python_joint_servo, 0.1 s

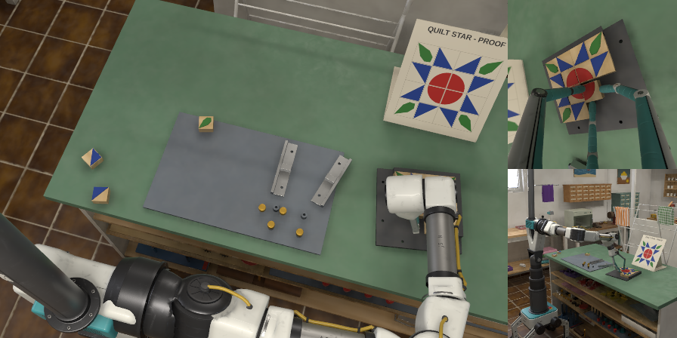R joints 58 94 -67 99 -110 63 55, 474 -615 39, 30 -29 -91, -67 62 -41, 32, tips 0 -23 198, 19 12 198, -19 11 198. Torso joints 326. Base. Camera -82 -333 1333, 39 10 -91, 25 -97 0
arm.servo_j([1.013, 1.639, -1.162, 1.725, -1.927, 1.100, 0.967])
arm.gripper.move(0.032)
arm.move_thumb(0.000, -0.023, 0.198)
arm.move_index(0.019, 0.012, 0.198)
arm.move_middle(-0.019, 0.011, 0.198)
torso.move(0.326)
base.move(0.000, 0.000, 0.000)

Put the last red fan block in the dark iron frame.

arm.servo_j([1.010, 1.638, -1.162, 1.693, -1.909, 1.072, 0.909])
arm.gripper.move(0.040)
arm.move_thumb(0.000, -0.026, 0.199)
arm.move_index(0.023, 0.014, 0.199)
arm.move_middle(-0.023, 0.013, 0.200)
